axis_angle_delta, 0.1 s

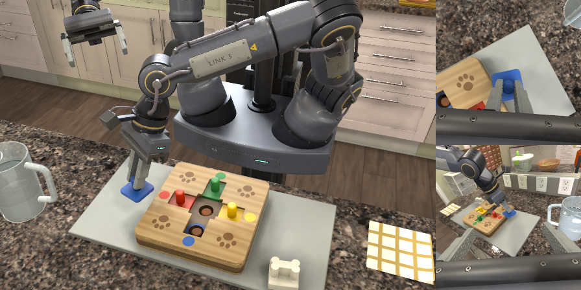R 290 -319 256, 71 62 -34, 63 -77 -10, 110. L 492 -127 106, 30 -18 -94, -53 -85 0, 17. Camera 970 233 662, -73 -28 -63, -35 94 -1

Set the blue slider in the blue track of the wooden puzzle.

right position: 0.0 0.0 0.0
left position: -1.0 5.1 1.0; rotation: 0.02 0.02 1.00 5.7; gripper: 0.0
